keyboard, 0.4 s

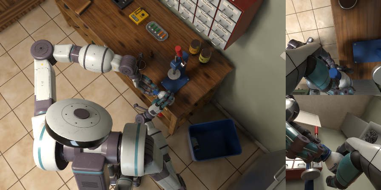R 63 1406 494, 65 -22 72, 22 -86 -46, 44, tips 22 25 153, 30 89 154, 6 89 154. L -16 1379 505, 80 43 -42, 45 -89 -5, 27, tips 22 -33 153, 30 -82 154, 6 -80 154. Camera 2307, -6 94 33, 100 6 0

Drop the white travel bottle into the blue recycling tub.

R> x13 thumb 0 4 0 index 0 -5 0 middle 0 -6 0 L> x15
